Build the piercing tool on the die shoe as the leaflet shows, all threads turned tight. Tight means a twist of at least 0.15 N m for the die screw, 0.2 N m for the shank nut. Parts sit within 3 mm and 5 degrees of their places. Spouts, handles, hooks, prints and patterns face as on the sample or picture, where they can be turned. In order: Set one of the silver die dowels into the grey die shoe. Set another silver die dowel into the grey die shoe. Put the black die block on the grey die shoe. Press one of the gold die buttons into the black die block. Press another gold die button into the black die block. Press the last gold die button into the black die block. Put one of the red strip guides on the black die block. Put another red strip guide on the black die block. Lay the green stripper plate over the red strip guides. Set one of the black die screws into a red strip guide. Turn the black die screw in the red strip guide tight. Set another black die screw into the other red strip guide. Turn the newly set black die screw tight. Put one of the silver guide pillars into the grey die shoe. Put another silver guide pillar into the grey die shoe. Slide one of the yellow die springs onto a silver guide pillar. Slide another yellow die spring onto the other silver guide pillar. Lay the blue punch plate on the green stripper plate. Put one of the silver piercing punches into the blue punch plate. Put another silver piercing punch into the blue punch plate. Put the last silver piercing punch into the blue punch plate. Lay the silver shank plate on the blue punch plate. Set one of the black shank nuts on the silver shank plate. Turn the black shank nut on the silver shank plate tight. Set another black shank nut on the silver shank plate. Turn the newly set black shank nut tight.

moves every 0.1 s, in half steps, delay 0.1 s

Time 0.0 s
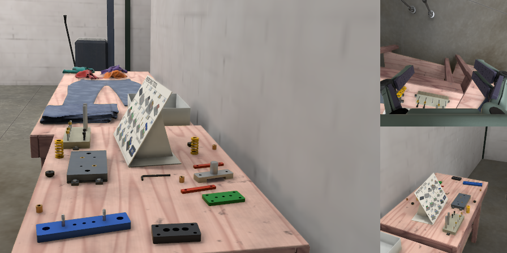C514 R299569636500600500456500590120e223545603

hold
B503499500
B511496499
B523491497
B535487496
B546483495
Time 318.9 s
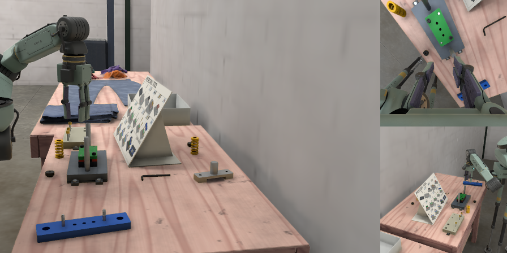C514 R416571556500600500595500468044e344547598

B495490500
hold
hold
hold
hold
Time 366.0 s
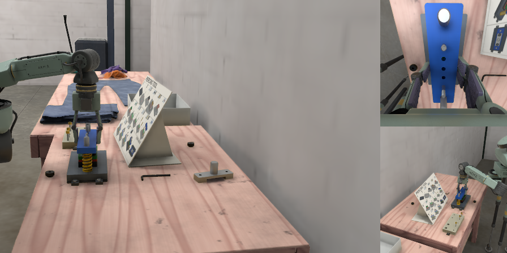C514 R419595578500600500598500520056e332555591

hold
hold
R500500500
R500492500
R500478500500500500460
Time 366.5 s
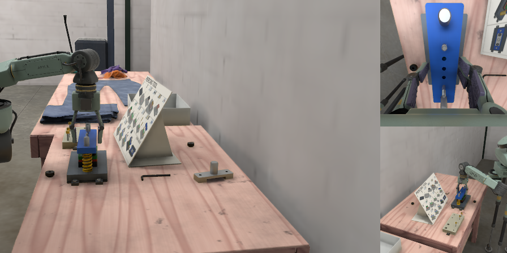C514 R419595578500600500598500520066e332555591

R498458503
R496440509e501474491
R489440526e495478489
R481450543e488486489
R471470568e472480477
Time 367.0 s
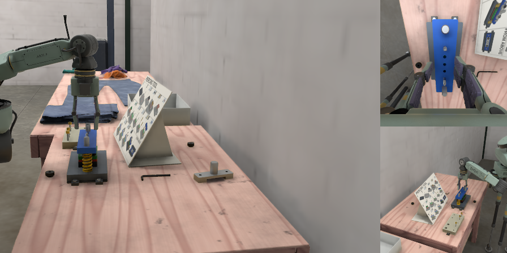C514 R417583581500600500598500520043e332551589

R464486585e467486477
R456496596e468502482
R455500601e472494480
R456500604e478490482
R456500604e487500494
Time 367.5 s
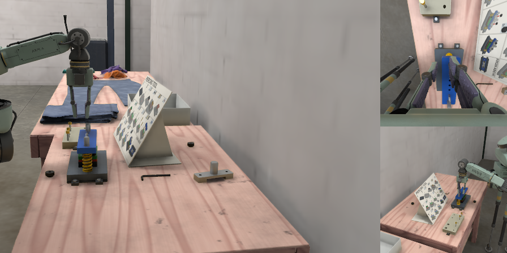C514 R407580604500600499598500520026e325549584

R456504604e497516505
R456508604e501518508
R456516604e505518511
R457522602e508516513
R456532604e510500507
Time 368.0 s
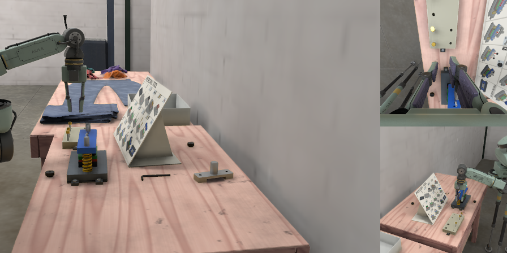C514 R396582631500600499598500520026e324551585

R458534600e515494506
R457534602e521508515
R459536599e528518523
R465536590
R471532575
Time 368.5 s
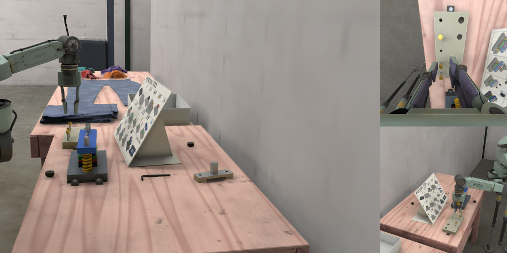C514 R384590657500600499598500520026e329553589

R480530552
R488534533
R497530515
R501522506
R500512500
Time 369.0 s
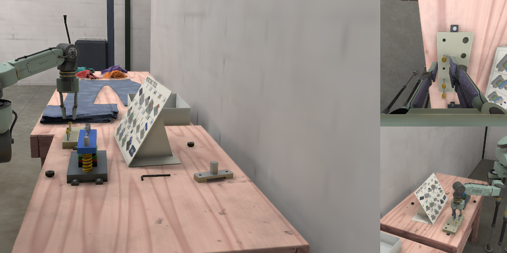C514 R380598667500600500598500520026e334558593

R500508500
hold
hold
hold
R503504500
R503508500
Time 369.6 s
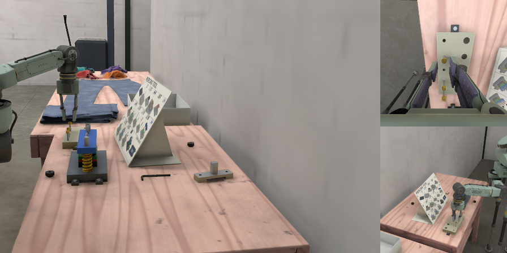C514 R380599667500600500598500520026e333560593

R502516501
R499520502e496504499
R500518500e496502499
R500512500
hold
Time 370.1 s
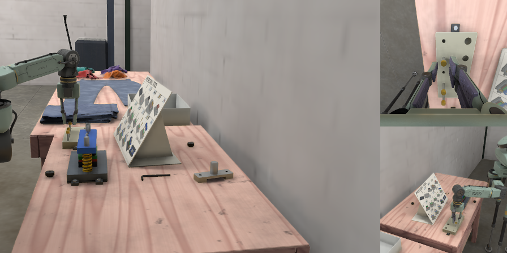C514 R381603667500600500598500520026e332561593

hold
R500500500500500500483
hold
hold
hold
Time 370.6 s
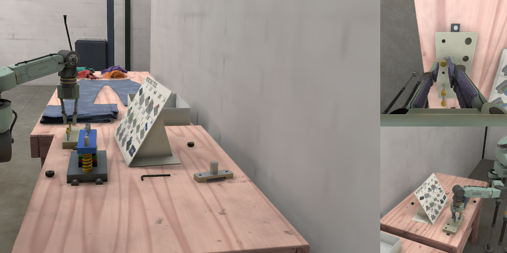C514 R381604667500600500598500520018e332561593

hold
hold
R500500500500500500495
hold
R500498500500500500504
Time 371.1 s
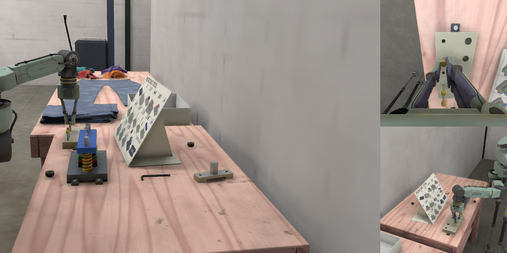C514 R381604667500600500598500520012e332561593

R500490500
R500476500
R501458498
R503446492
R510446480e503472492
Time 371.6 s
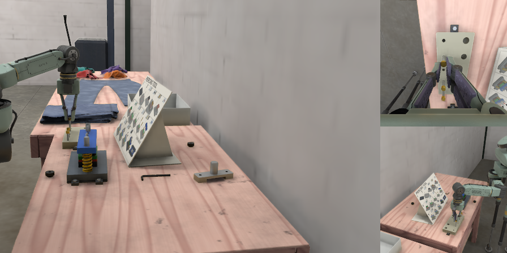C514 R381598666500600500598500520012e333559593

R517454463500502500500e490472486
R526456440500504500500e480472480
R535456420498504499500e473474476
R539452407498506499500e473474476
R540450406497506500500e480470476
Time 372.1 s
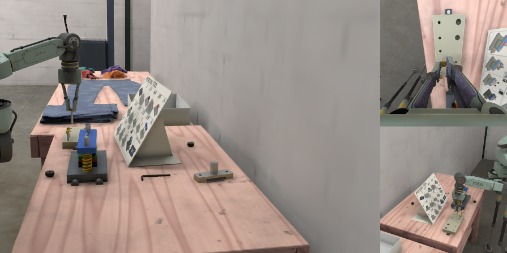C514 R387585652500600501599500517012e330552589

R540446406497506500500e488468479
R541446404498506499500
R541446404498506499500e499486492
R542448403497506500500e506494499
R545452402497506500500e513498506
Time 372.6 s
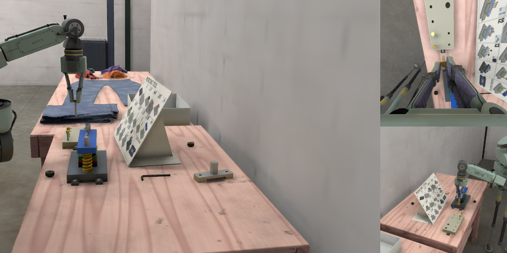C514 R396573630500600501599500512012e326545583

R545458399497506500500e517500510
R545468399497506500500
R546476398498506499500
R546488398498506499500e522496511
R544500396498506499500e523496512
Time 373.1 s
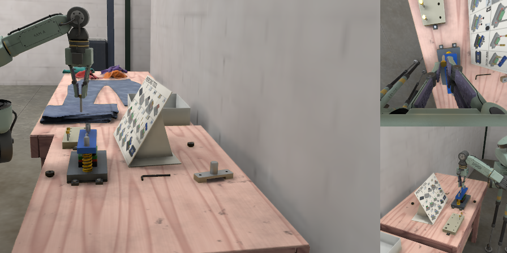C514 R409563601500600501600500506012e330544585

R538518412497506500500e519496508
R533532426e514498505
R524546449e505508506
R515552469498502499500
R505542486
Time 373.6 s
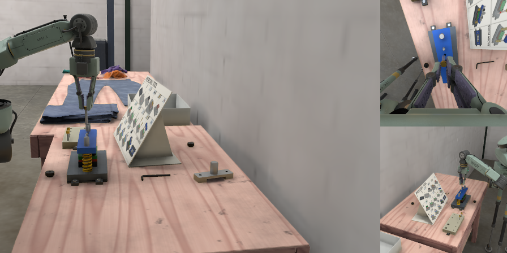C514 R417570582499600501600501503012e334543586

R502526497
R502512501
R500506500
R500502500
R500502500
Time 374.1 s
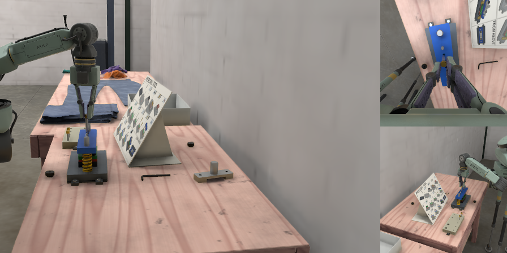C514 R417575581500600500600500502012e333546588

hold
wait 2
R500502500
R502506501
R503510502
R502512501
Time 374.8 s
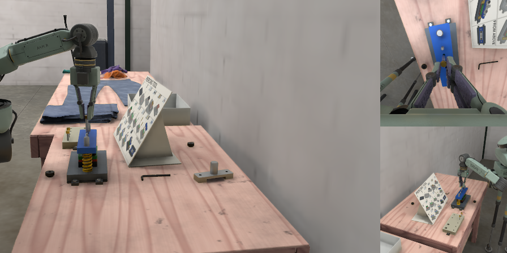C514 R418576581500600500600500502012e333547588

R500510500
R500510500
R500510500e495498497
R500512500
R500514500
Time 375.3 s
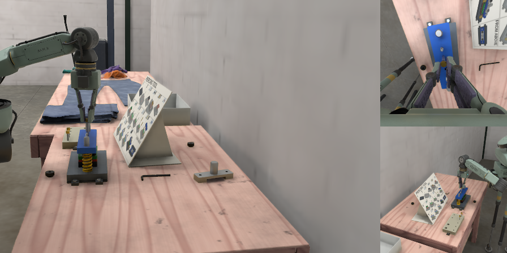C514 R418579582500600500600500502012e333548588

R500516500
R500516500
R500518500
R500520500
R500520500
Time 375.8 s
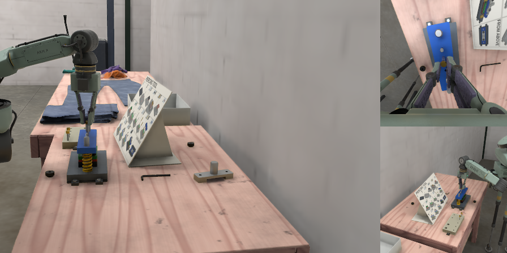C514 R418581582500600501600500502012e333549588

R500520500
R500522500
R500522500
R500520500
R500520500
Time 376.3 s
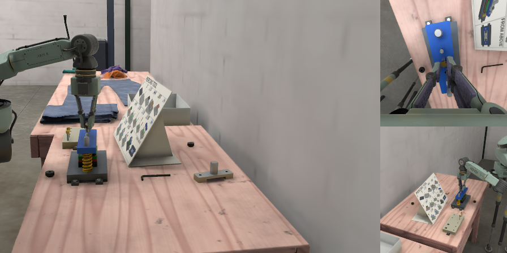C514 R418584582500600500600500502012e332551589

R500520500
R500520500
R500520500
R500520500e496504499
R500522500
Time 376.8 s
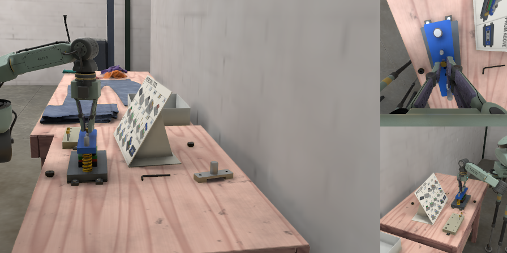C514 R418587582500600500600500502012e332552590

R500522500
R500520500
R500520500
R500520500
R500520500
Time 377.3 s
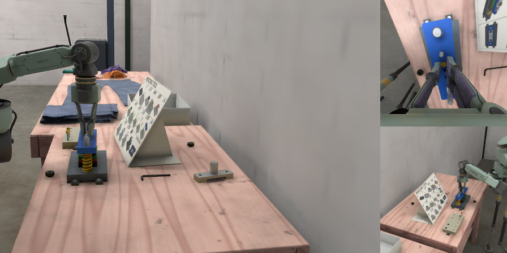C514 R418589582500600500600500502012e331553590

R500520500
R500500500500500500500
hold
hold
hold
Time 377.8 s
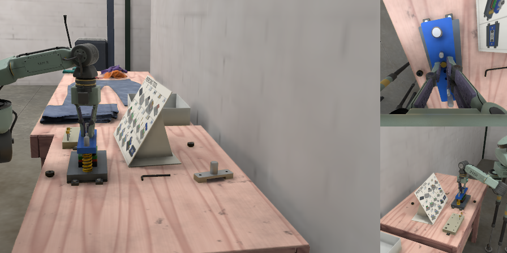C514 R418591582500600500600500502012e331554590

hold
hold
R500498500500500500510
R500498500500500500508
hold
hold
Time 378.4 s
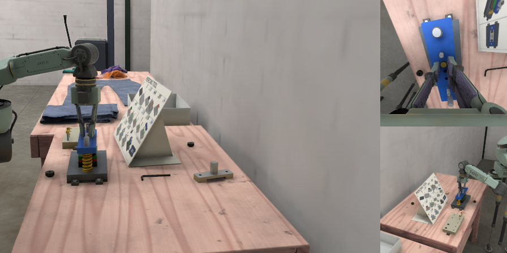C514 R418591582500600500600500502016e331554590

hold
R500492500
R500482500500500500506
R499468504
R495458511
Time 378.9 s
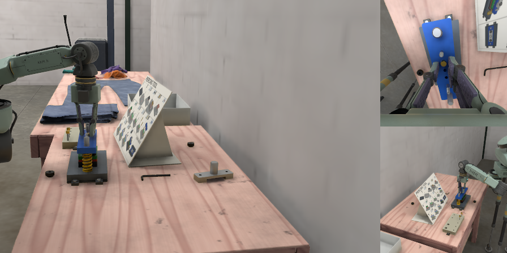C514 R418589582500600500600500502021e331554590

R486460527e494486491
R476464544e480478480
R465470566e469472471
R456474582e470486476
R451482590e473502486
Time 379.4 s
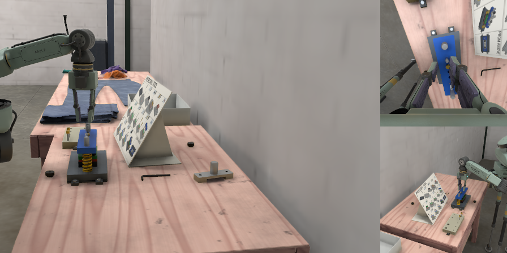C514 R414580589500600500600500502026e328549586

R448492593e475490480
R450506594e478492482
R449516596e483510493
R449530596e487530505
R450542594e489520502
